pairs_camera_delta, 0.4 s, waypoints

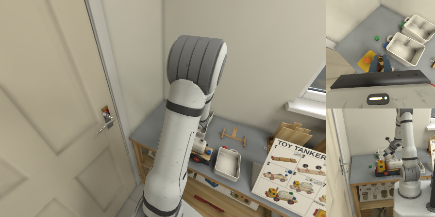R 120 90 822, -16 20 97, 97 -17 20, 13. Base. Head -51 39. Camera 1534, 0 -78 -63

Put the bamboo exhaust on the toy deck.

position x=+0 y=+8 z=+7 grip=-7 | base forward=+0 left=+0 turn_left=+0.0
